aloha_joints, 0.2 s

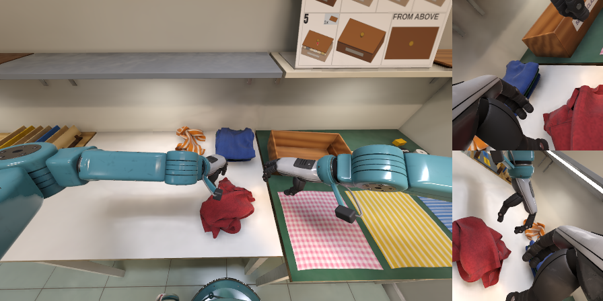R joints 92 72 -97 140 56 -40 31, 392 -155 952, 11 13 -98, 64 75 17, 52, tips 15 13 124, 21 80 125, 4 81 126. L joints 83 30 -93 121 35 -72 71, 453 22 896, 5 -3 -100, -89 46 -6, 44, tips 15 -17 124, 21 -76 125, 4 -76 125. Torso joints 283. Base. Head -1 46. Camera 158 -1 1339, 70 -1 -72, -2 -100 0
[1.441, 0.526, -1.627, 2.110, 0.603, -1.251, 1.246, 0.46, 0.015, -0.017, 0.124, 0.021, -0.076, 0.125, 0.004, -0.076, 0.125, 1.605, 1.252, -1.692, 2.452, 0.980, -0.703, 0.546, 0.54, 0.015, 0.013, 0.124, 0.021, 0.080, 0.125, 0.004, 0.081, 0.126, 0.283, 0.000, 0.000, 0.000, -0.017, 0.800]

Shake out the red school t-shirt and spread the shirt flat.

[1.403, 0.458, -1.637, 2.052, 0.579, -1.299, 1.294, 0.38, 0.015, -0.020, 0.124, 0.021, -0.071, 0.125, 0.004, -0.073, 0.125, 1.605, 1.252, -1.692, 2.452, 0.980, -0.703, 0.547, 0.54, 0.014, 0.013, 0.124, 0.021, 0.080, 0.125, 0.004, 0.080, 0.126, 0.283, 0.000, 0.000, 0.000, -0.017, 0.800]
